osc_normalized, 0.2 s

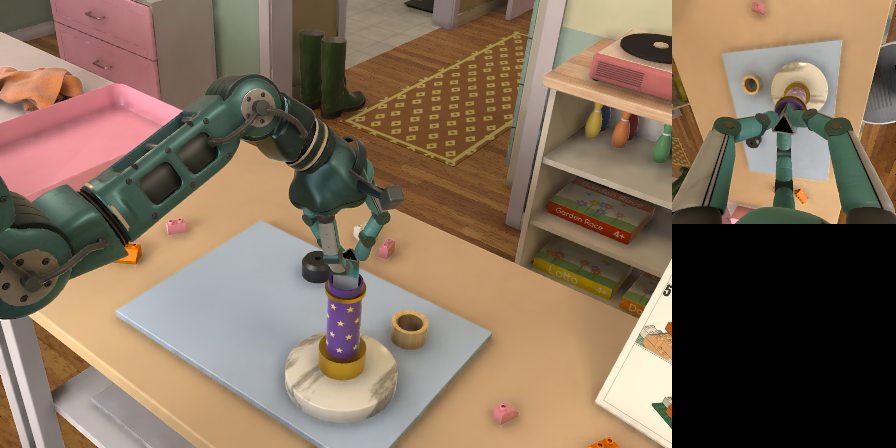R 450 -274 984, 13 -18 -97, -56 79 -23, 15, tips 0 -16 152, 14 8 152, -13 8 152. Camera -255 -464 1519, 80 23 -56, 30 -95 3

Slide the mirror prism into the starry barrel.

[0.001, 0.000, -0.094, 0.000, 0.000, 0.000, 1.00, 0.000, 0.000, 0.000, 0.000, 0.000, 0.000, 0.000, 0.000, 0.000]
